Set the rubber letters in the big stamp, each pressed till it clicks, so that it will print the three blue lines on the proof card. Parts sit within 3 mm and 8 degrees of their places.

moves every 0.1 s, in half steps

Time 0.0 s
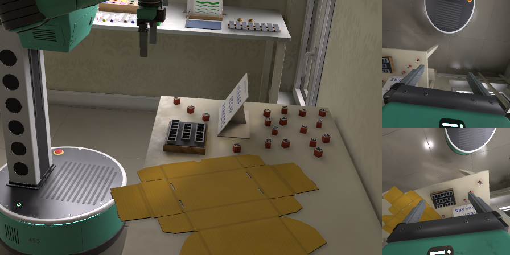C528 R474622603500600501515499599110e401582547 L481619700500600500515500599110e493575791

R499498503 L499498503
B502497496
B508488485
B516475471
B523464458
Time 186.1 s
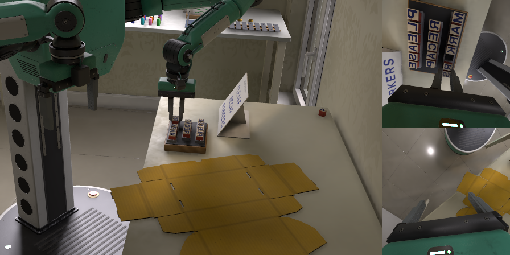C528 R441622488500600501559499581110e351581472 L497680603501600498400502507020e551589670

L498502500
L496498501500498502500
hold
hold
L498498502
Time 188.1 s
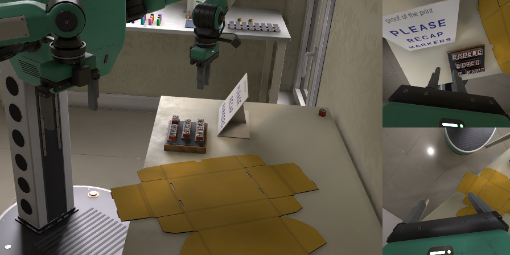C528 R442622488500600501559499581110e351582472 L519652610501600499465499406031e544578696

L580476526500404500500e483506552
L582480526500402500500e486510545
L582484528500404500500e486510537
L582486528500404498500e487506531
L584488527500404498500e489506528
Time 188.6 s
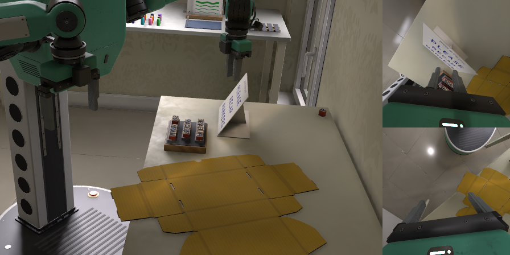C528 R442622488500600501559499581110e351582472 L542647617501600499555498416031e540580709

L586492527498404500500e491506520
L586494527498404500500e494506513
L586496527498404498500e496504509
L587502529498404498500e499506504
L587504529498406500500e502502498
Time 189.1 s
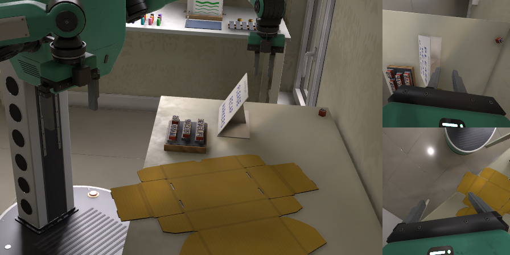C528 R442622488500600501559499581110e351582472 L567647625502600498600498494031e538582714

L587506529498404500500e504500491
L586508527498404500500e508512490
L586512527498406500500e514522485
L584516527498406500500e513516483
L584520527498404498500e514504475
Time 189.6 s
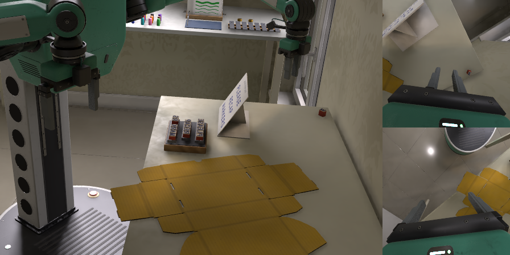C528 R442622488500600501559499581110e351581472 L591651632502600498566500576031e540585712

L584524527498404498500
L582528526498404500500
L580534524498404500500
L575544523498406498500e521512458
L571552522496408499500e521526460
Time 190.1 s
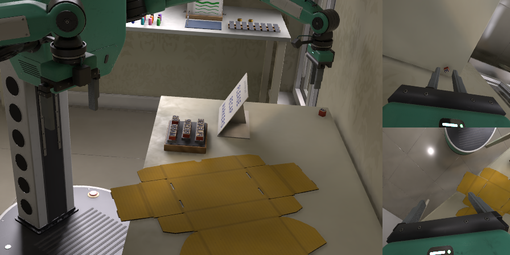C528 R442622488500600501559499581110e351582472 L614661639502600499479502598031e544588703

L562562519496412499500e521542462
L550572517498422498500e519538460
L528566509500456498500
L511552504500486498500
L502528500
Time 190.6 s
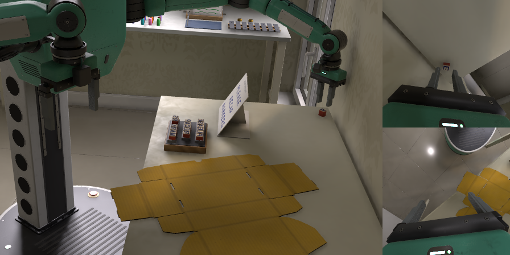C528 R442622488500600501559499581110e351582472 L623678643503600499438503578031e548596695

L498506500
hold
hold
L498512498500498500500
L497526496498496500500
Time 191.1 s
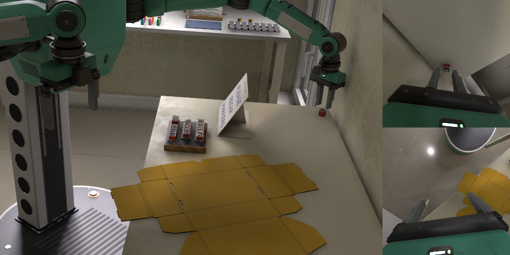C528 R442622488500600501559499581110e351582472 L623681642504600499437503578031e548598695

L498528498498496500500
L498522500500498500500
L498512500
hold
L498496500
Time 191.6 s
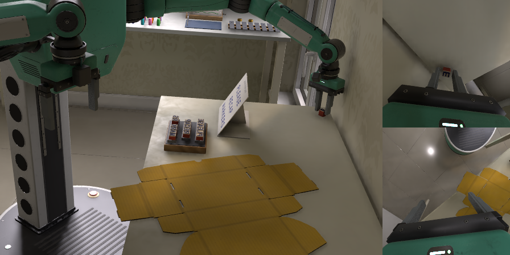C528 R442622488500600501559499581110e351582472 L623685642503600498436503577031e549600693

L498496500500500500469
hold
hold
hold
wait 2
L498472500
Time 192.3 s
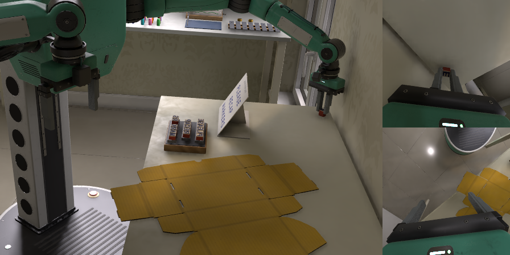C528 R442622488500600501559499581110e351582472 L623684642503600499436503577019e549600693

L496444501500504500500
L490420500502526500500e496468509
L481406497504552499500e494460511
L468400490504574501500e491462516
L452404482505588503500e489468518
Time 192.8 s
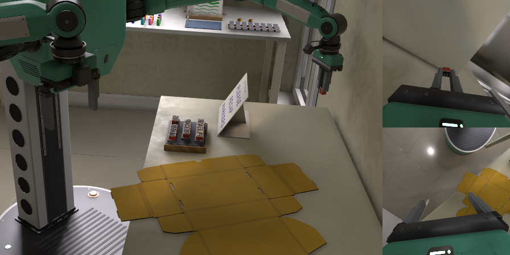C528 R442622488500600501559499581110e351581472 L618661640503600500476501597019e546591699

L439416479505596505500e487470519
L429428476505598505500e489474516
L424438473505598505500e489480516
L420448472505600505500e492484512
L417456470503600508500e494488509
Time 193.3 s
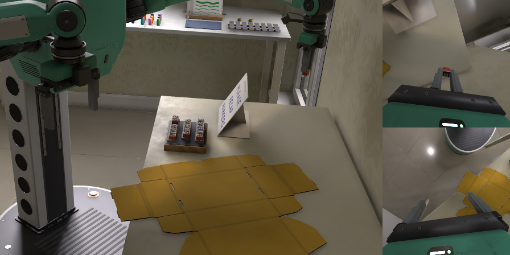C528 R442622488500600501559499581110e351582472 L598643633500600503565498576019e542584705

L413462469503600508500e495488505
L411468468501600508500e496490503
L411474468502600510500e500494498
L409480468500600510500e501492494
L406484466500600510500
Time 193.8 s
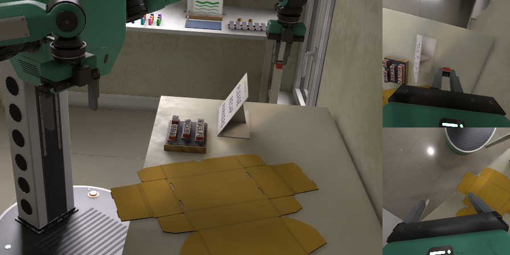C528 R442622488500600501559499581110e351581472 L574636624497600506599504490019e541582707

L408488466500598510500
L406492466498598513500
L406496466498598513500e508492476
L406500466496600513500e509490470
L406504466497600515500e512496465
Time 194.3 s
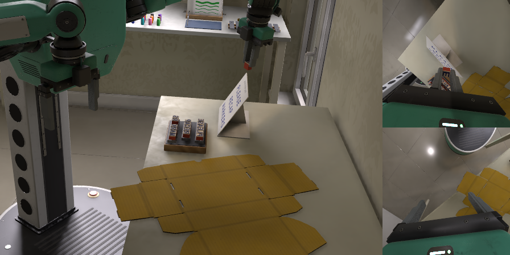C528 R442622488500600501559499581110e351582472 L548635614493599510548512413019e543580702

L408510466497598515500e515500461
L408514466495598515500e516504456
L409518468495596515500e516504454
L409524468493598516500e517508446
L411530468493596516500e517514440
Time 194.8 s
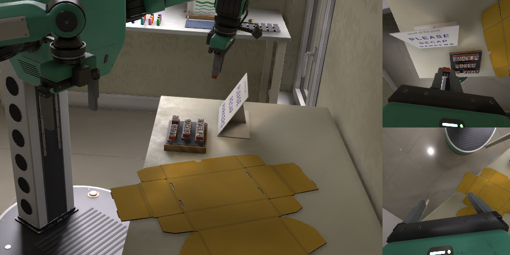C528 R442622488500600501559499581110e351582472 L523640604491599513456508411019e547581689

L413538469493596518500e518522434
L417544470491596518500e516528432
L420556472491596518500e515536428
L424566475491592518500e513546426
L437578479491584518500e511554435
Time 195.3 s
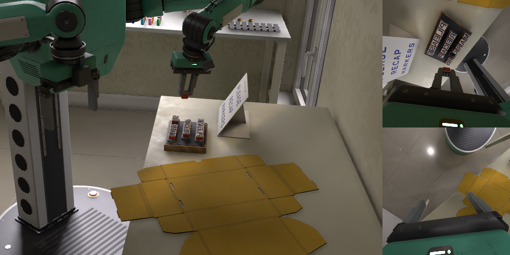C528 R442622488500600501559499581110e351582472 L501656596488598517402491480019e551589670

L452586484493570516500e506556444
L472578491496538509500
L487560498496512503500
L496532501
hold
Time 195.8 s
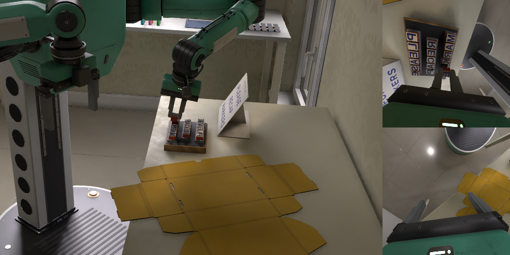C528 R442622488500600501559499581110e351582472 L496672593486598517401485506019e552601661

hold
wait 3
L501500504
hold
hold
hold
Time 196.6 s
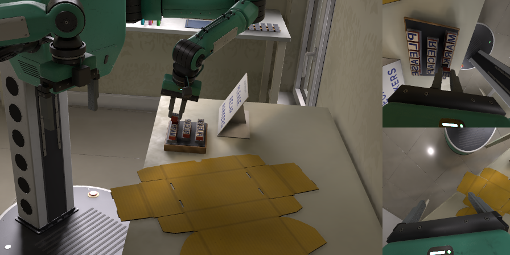C528 R442622488500600501559499581110e351582472 L496672594486598517401485505019e552601661

L500510500
L500522498502500500500
L500522500
L500518502
L500508502
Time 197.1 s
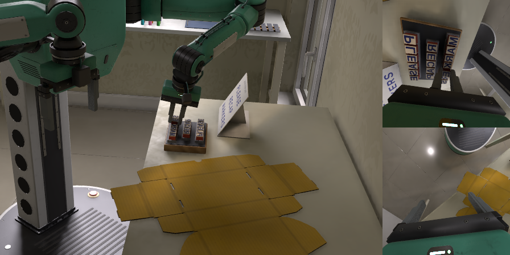C528 R442622488500600501559499581110e351582472 L496677593486597518401485505019e552604660

L502504500498500498500
L502506500493500493500
L502508500487500486500
L502510500485500484500
L502512500485500484500
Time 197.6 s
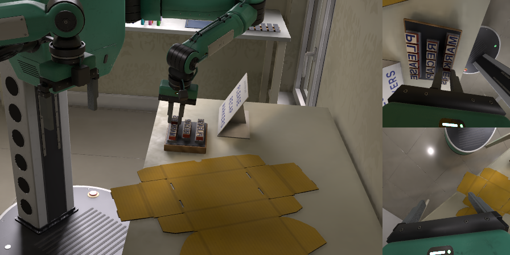C528 R441622488500600501559499581110e351582472 L496677593494599512400494506019e552603660

L502514500487500486500
L500516500490500488500
L502516500492498491500
hold
hold
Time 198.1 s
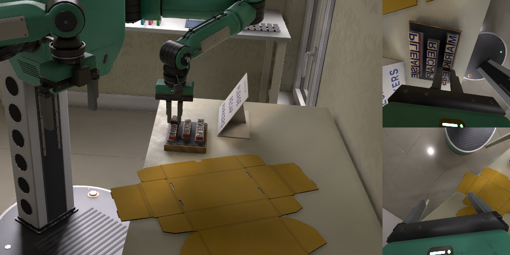C528 R441622488500600501559499581110e351582472 L496677594502600505400502506019e552602661

L500502500e499492494
L500488502498500500500e498488502
L498480502492500510500e503500538
L498478502481500520500e500510569
L501480504478500522500e499514582
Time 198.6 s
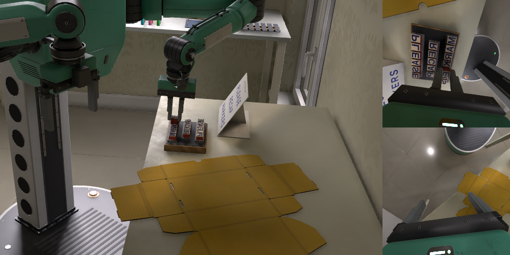C528 R442622487500600501559499581110e351582472 L496674593495600498400495506019e553602668

L503484504479500520500e495512572
L502490502484500515500
L500496500489500508500
hold
L498498502498500500500
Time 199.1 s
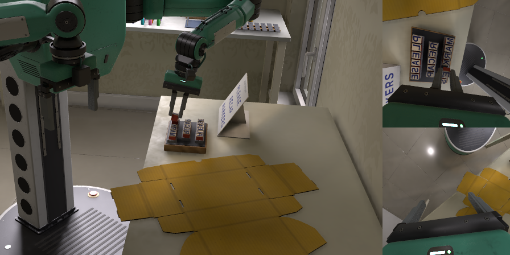C528 R442622488500600501559499581110e351582472 L497672593484597485401485507019e552604681

hold
L500500502
L500502502
L500512500
L500522500
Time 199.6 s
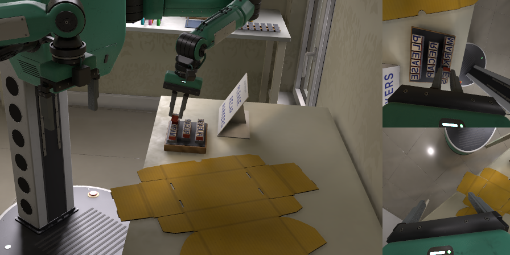C528 R442622488500600501559499581110e351581472 L497673593484597485401485507019e551605681

L498522500
L498518502
L501508504
L501502506
L501502504505498493500
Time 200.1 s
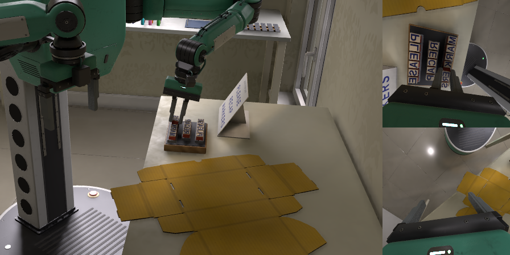C528 R442622488500600501559499581110e351581472 L497677594484597485401485507019e551607681

L500504502509498484500
L498504500511500482500
L498504500509500484500
L498504500508500486500
L498504500506500489500
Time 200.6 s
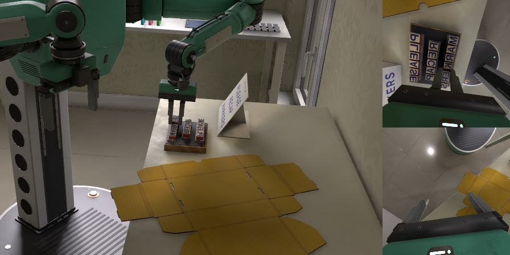C528 R442622488500600501559499581110e351581472 L497678593498600493400498506019e553605669

L498500500503500493500
L498498502
hold
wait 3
L498500502
hold
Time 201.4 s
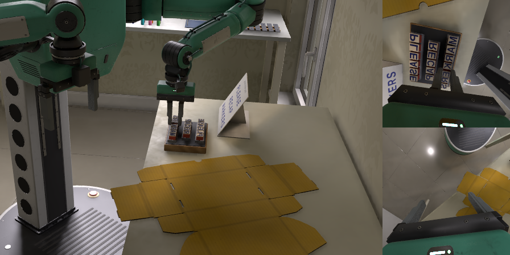C528 R442622488500600501559499581110e351582472 L496679593501600494400501506019e553605667

hold
L498516500506500499500
L498530500510500498500
L498534500508498499500
L498536500506498501500
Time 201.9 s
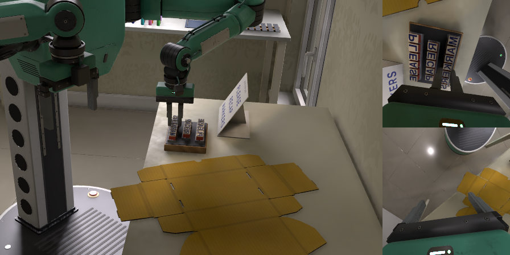C528 R441622488500600501559499581110e351581472 L497679593503600500400503506019e553604664

L498520502
L496504503
L496500503
hold
hold
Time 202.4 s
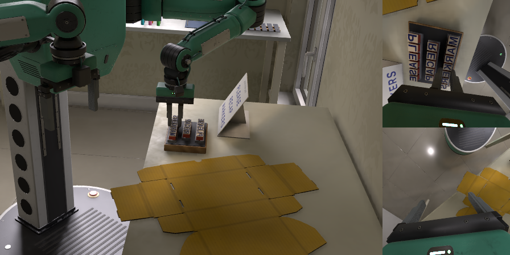C528 R442622488500600501559499581110e351582472 L496679593502600501400502505019e553605663

L498498500
L498498500500500500512
hold
hold
hold
L498496502
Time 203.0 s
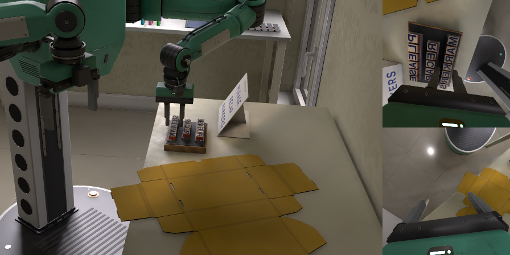C528 R441622488500600501559499581110e351581472 L496679593502600501400502505031e552604662

L498474502
L501448504500500500540e499462506
L505426505500500500540
L509412506500500502539
L524410510498500502500
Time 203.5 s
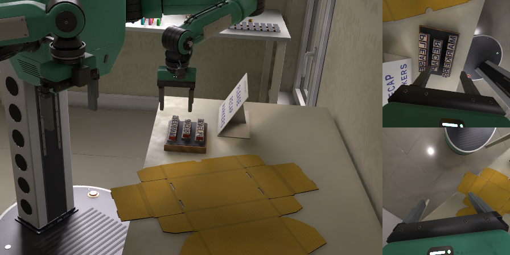C528 R441622488500600501559499581110e351581472 L497664594502600501400502505080e552595666

L539418515
L542454517498500500500
L535490512
L520504507
hold
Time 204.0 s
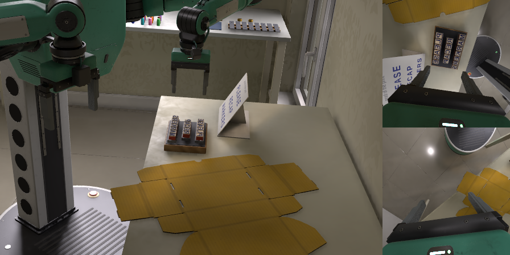C528 R442622488500600501559499581110e351581472 L506653596501600499400501505080e551591677

L498500502500500500500
L498500502
hold
hold
hold
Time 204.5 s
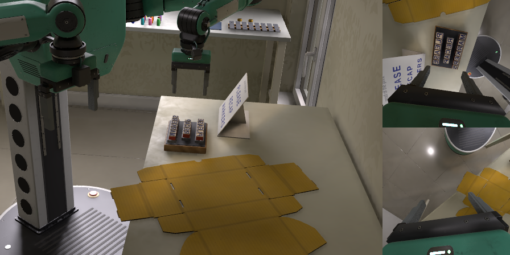C528 R442622488500600501559499581110e351581472 L506653596501600499400501505080e551591677

hold
hold
hold
hold
hold
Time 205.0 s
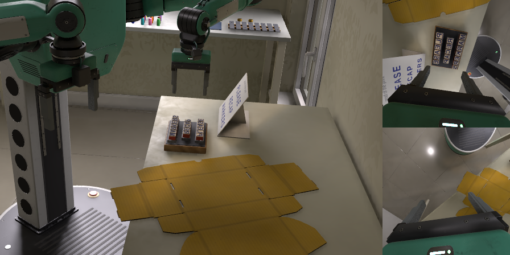C528 R442622488500600501559499581110e351581472 L506653596501600499400501505080e551591677

done
